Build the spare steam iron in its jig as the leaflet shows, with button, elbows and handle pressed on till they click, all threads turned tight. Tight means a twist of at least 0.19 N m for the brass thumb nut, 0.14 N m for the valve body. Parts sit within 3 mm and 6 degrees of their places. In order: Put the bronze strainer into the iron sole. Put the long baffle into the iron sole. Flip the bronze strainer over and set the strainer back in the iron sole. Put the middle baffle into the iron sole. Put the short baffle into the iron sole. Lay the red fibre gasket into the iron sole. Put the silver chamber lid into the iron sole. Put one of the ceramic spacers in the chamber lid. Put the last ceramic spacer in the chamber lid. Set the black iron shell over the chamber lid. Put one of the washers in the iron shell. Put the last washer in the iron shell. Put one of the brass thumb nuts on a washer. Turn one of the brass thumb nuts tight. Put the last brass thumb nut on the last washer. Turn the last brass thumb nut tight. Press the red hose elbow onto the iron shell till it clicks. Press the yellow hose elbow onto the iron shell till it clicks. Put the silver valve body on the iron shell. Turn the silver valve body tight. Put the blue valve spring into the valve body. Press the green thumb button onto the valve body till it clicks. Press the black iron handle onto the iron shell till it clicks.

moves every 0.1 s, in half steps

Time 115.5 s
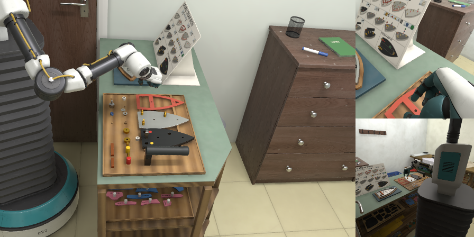C537 R494713576474588539584500554011t515529625i515565625m506543574r490540566l479539559e417677510

B491485418
B492485420
B492486424
B493487429
B493488435
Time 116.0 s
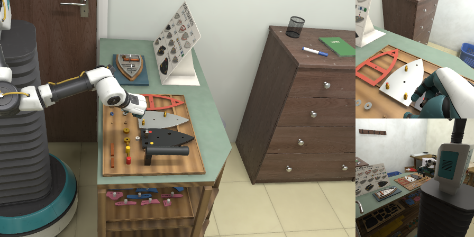C537 R484713527486588545596500529011t515529625i515565625m506543574r490540566l479539559e391677485

B494489441
B495491450
B496493459
B497494469
B498496478
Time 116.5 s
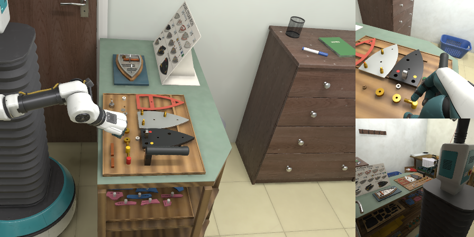C537 R472713502494588547599500514011t515529625i515565625m506543574r490540566l479539559e372677473

B499498488
hold
hold
hold
hold
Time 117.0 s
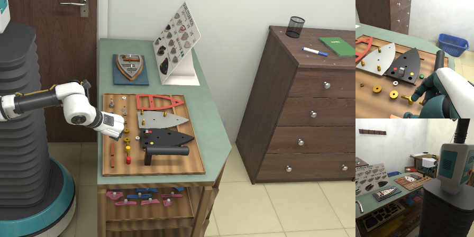C537 R471713500494588547599500513011t515529625i515565625m506543574r490540566l479539559e370677472

hold
R503520500500498500500t500502500
R504546499t500506498i501496499m500500499l500500499
R504578502500498500500t500501500i500501500m500500501l500500501
R504592502500498500500t500499500i500499500l500500501
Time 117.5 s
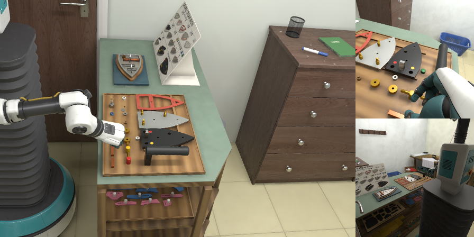C537 R472724499493588547599500514007t515532624i516565625m506543574r490540566l479539560e371682476

R500590503
R500570503
R498542501t500499500
R498520501
R498508501
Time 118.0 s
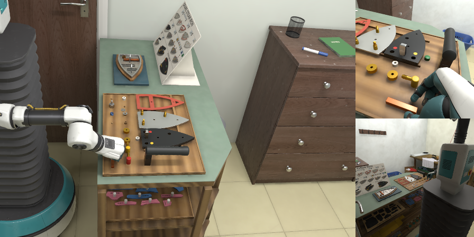C537 R472737499493588547599500514009t515530624i516564625m506543575r490540566l479539560e373688484

R498506501
hold
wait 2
Rt500505500i500497500
hold
Ri500496500
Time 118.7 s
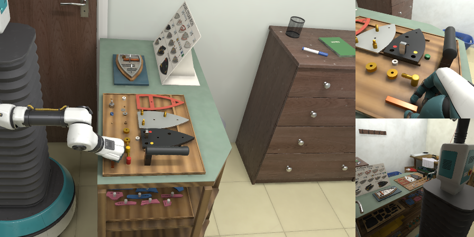C537 R472738499493588547599500514005t516533624i516562625m506543575r490540566l479539560e373688484

Rt499504500i500496500
Rt499504500i500496500
Rt499504500i500496500
Ri500498499l500500499
Rt500509497i501492497m500500498r500500499l500500498
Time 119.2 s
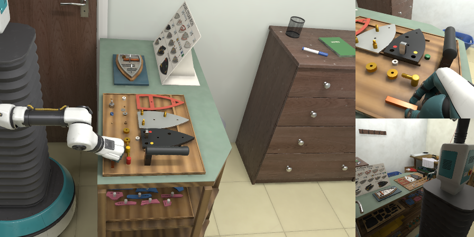C537 R472738499493588547599500514000t516536625i516558626m506543575r490540566l479539560e373688484

Rt501515494i502486494m500500497r500500497l501500497
Rt501512495i502489496m500500497
Rt500506498i501494498m500500497r500500497l501501497
Rm500500497r500500497
Rm500500497r500500497l500500498
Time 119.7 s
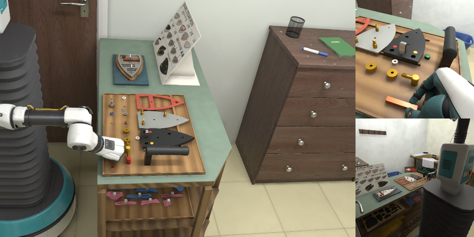C537 R472738499493588547599500514000t516537624i516558625m506544570r490540562l479540556e373688484

Rm500500497r500500497l500500498
hold
R500496503m500500497r500501498l500501498
R500490503
R500480503m500500497
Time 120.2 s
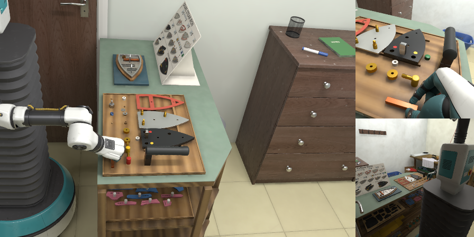C537 R472738500493588547599500514000t515536624i516558625m506544566r491541558l479541553e373688484

R498468501t501507498m500501498r499501499l500501499
R498454501
R498430501
R498408504
R499404508500496500500t501508498i501493498m500500499r500501499
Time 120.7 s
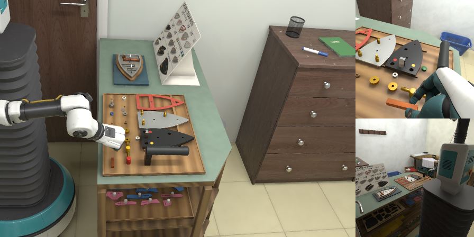C537 R472725500493588547599500514000t515536624i516558625m506545564r490542557l478542552e371684478

R506414519500490500500t501510497i501492497
R514442535500480500500t502511496i502490496r500501499l500500499
R523468554500470500500t502512496i502488496m500500499
R526490567500464500500t501514495i502486495
R527496569500464500500t501515494i502485494
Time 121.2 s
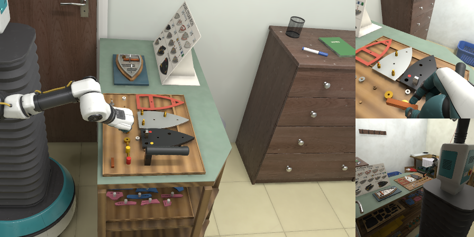C537 R477713511483588544594500535000t516537624i516557625m506545563r490543556l478542551e382684483

R526498570500462500500t501513495i502487495
R526496570500462500500t501507498i501493498
R526496570500462500500
R525496566500466500500t501506498i501494498
R519496553499472498500
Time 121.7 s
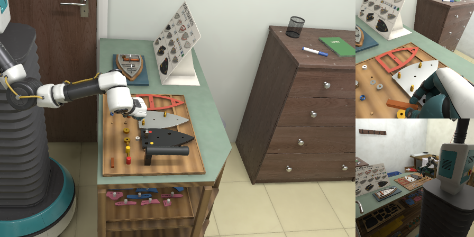C537 R483713527470588537578500563000t515537624i516558625m506545563r490543556l478542551e400684503

R510494536499480498500
R501494517
R500496506
Rm500500501
hold
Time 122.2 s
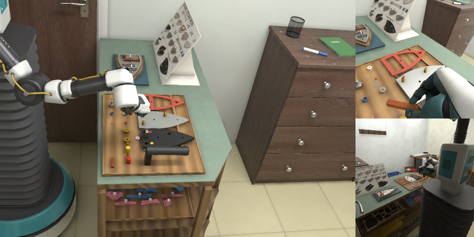C537 R484713530468588535574500567000t515536624i516558625m506545563r490543556l478542551e405682508

hold
B500500502
B500499509
B501497518
B501496529
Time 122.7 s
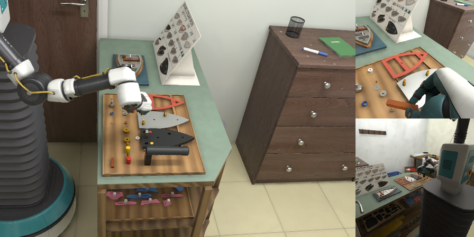C537 R485713533468588534572500569000t515536624i516558625m506545564r490543556l478542551e407682509

B502494539
B502493548
B503492555
B503491563
B503490569
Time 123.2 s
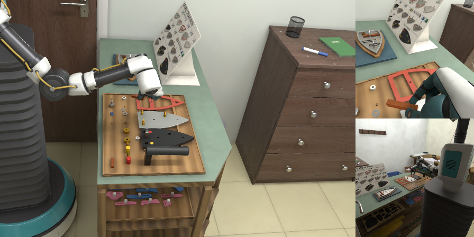C537 R493713556462588528559500581000t515536624i516558625m506545564r490543556l478542551e420682518

Rt502508498i501492498 B503490575
Rt502510497i501491497m500500499 B504489579
Rt502512496i502489496 B504488582
Rt501513496i502487495 B504488585
R497496500t502515495i503486495 B504488585
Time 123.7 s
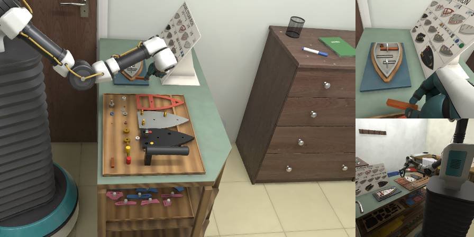C537 R496713598455588514530500595000t516537624i516557625m506545563r490543556l478542551e437682537

Rt502513495i502488495 B504488584
Rt501508497i501493497 B504489582
Rt501506498i500493498 B504490578
Rt501508497i501491497 B504490574
Rt501510497i502489497 B503490568
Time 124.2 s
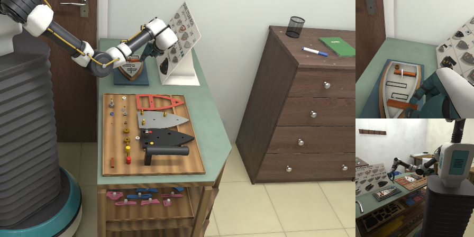C537 R487713635453588501502500600000t516537624i516558625m506545563r490543556l478542551e448682560

Rt501512496i502488495 B502491560
Rt501514496i502486495 B502492554
Rt502515495i503485494 B502494545
B502495536
B501496526
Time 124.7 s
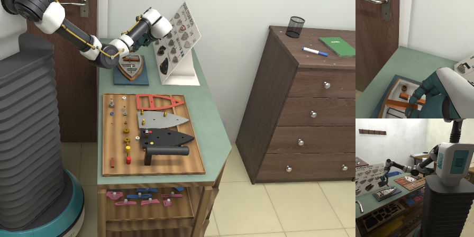C537 R477713655454588493485500599000t516537624i517557625m506545563r490543556l478542551e451682576

Rt501512496i501487495 B501498517
Rt501507497i500492497
Rt501506498i500494498
hold
Rm500500501
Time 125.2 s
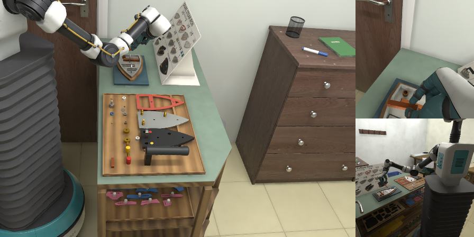C537 R475713657454588492483500599000t516536624i516558625m506545563r490543556l478542551e451682578

hold
hold
hold
hold
R496526495500504500500
R498558494500506500500
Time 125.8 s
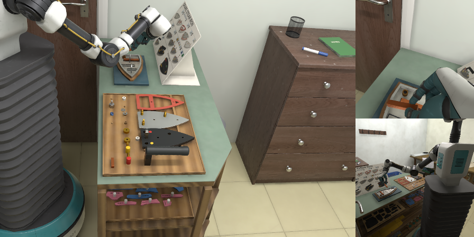C537 R475714657454588493484500599000t516536624i516558625m506545563r490543556l478542551e451683578

R498578494500506500500
R499572498i501493498
R496550498t501509497i501491497
R497522500t501507498i501493498
Rt501509497i501491497m500500499
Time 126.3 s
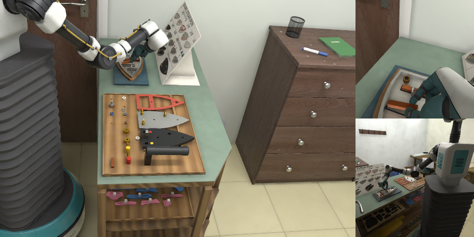C537 R475730656453588494487500599000t516537624i516558625m506545563r490543556l478542551e448685578

Rt501506498i501494498
hold
Rm500500501
hold
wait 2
R497496497
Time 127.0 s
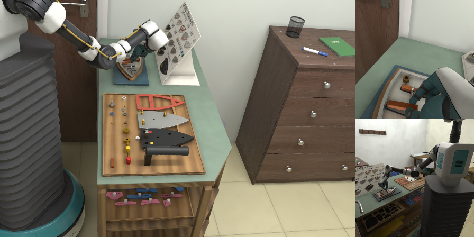C537 R475730656454588494487500599000t516536624i516558625m507545564r490543556l478542551e448685578

hold
R497496497
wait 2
R497498500
R497502500
R497506500
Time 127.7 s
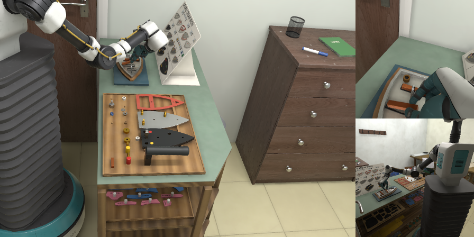C537 R475730656454588494487500599000t516536624i516558625m507545564r490543556l478542551e448685578

R497508500
R497510500
R497510500501500502500
R499508498
R499506498
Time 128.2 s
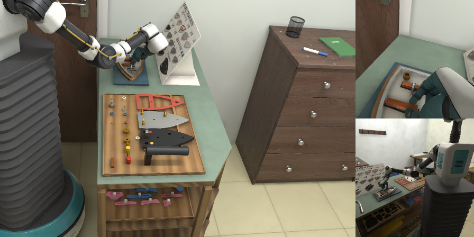C537 R475733656453588494487499599000t516536624i516558625m507545564r490543556l478542551e448685578

R499504498
R497506500
R497504500
hold
R496498498
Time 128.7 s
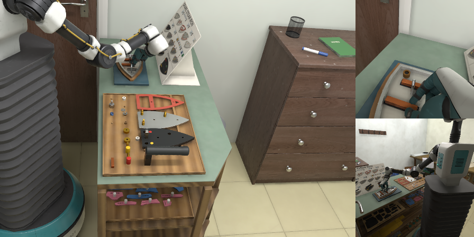C537 R475735656453588494487499599000t516536624i516557625m507545564r490543556l478542551e448685579

hold
Rt500506499i501493498l501500501
hold
Rt499507498
Rt500506498
Rt500502499i500497499
Rt500499500i500501500
Rt500497500i500503500
